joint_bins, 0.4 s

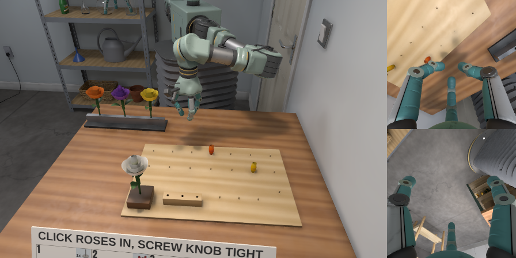R joints -1 136 7 108 -73 97 78, 348 -399 343, 0 0 -100, 0 100 0, 142, tips 0 -82 147, 71 41 147, -71 41 147. L joints 99 107 -84 120 -132 130 -70, 236 540 162, 2 0 -100, 80 -60 2, 30, tips 0 23 146, 20 -12 146, -20 -11 146. Torso joints 312. Base. Camera 492 1307 672, -28 -76 -58, -94 34 0

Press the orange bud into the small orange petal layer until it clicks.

127 128 128 128 128 127 129 255 128 128 128 128 128 128 128 128 128 135 153 96 104 125 98 112 55 128 128 128 128 128 128 128 128 128 129 128 128 128
